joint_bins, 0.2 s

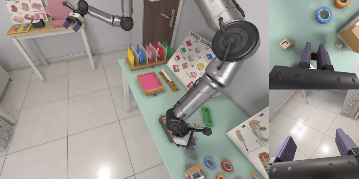R joints -6 1 23 121 48 -74 134, 446 -297 1081, 76 42 -50, 48 -88 -1, 94. L joints 7 66 -69 72 40 -58 -24, 165 659 822, -31 52 -80, 86 51 0, 17. Torso joints 572. Base. Camera 487 732 1431, -32 -61 -73, -88 47 -1

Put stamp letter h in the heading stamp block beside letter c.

128 129 129 128 129 128 128 255 128 137 131 141 137 120 134 0 128 128 128 128
